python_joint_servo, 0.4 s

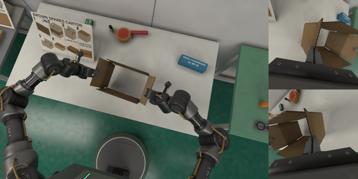R joints 60 27 -62 103 -73 -33 -30, 568 -79 283, 37 39 -84, 1 -91 -42, 3. L joints 63 45 -63 90 -66 -7 -64, 603 247 281, 28 -47 -84, -21 -88 42, 3. Torso joints 914. Base. Camera 345 -49 1271, 21 5 -98, 24 -97 0
right.servo_j([1.055, 0.465, -1.087, 1.791, -1.282, -0.582, -0.517])
right.gripper.move(0.003)
left.servo_j([1.093, 0.793, -1.094, 1.579, -1.144, -0.116, -1.116])
left.gripper.move(0.003)
torso.move(0.914)
base.move(0.000, 0.000, 0.000)

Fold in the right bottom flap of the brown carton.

right.servo_j([1.253, 0.384, -1.309, 1.510, -1.269, -0.268, -0.423])
right.gripper.move(0.000)
left.servo_j([1.353, 0.512, -1.382, 1.003, -1.309, 0.129, -1.234])
left.gripper.move(0.001)
